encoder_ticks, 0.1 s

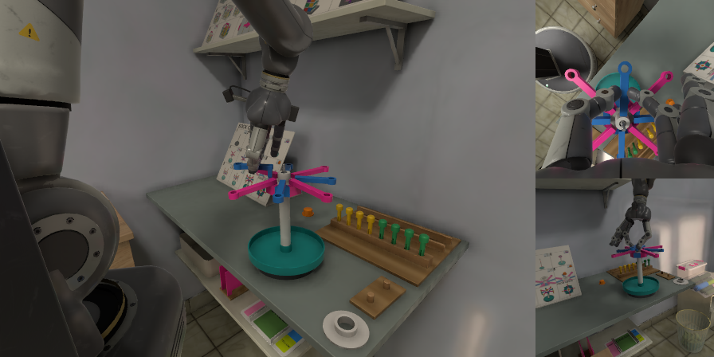R joints 36 9 -5 112 1 73 -56, 459 -230 267, 18 25 -95, 95 -30 10, 7, tips 0 -17 174, 30 100 175, 0 13 177, -30 102 174. Torso joints 697. Base. Camera -177 -198 444, 94 -9 -33, -11 -99 -4
2454,2155,1986,3318,2058,2884,1416,7,0,-17,174,30,100,175,0,13,177,-30,102,174,697,0,0,2048

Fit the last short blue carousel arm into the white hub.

2451,2159,1986,3318,2052,2879,1423,0,0,7,162,30,100,175,0,-23,156,-30,101,174,697,0,0,2048
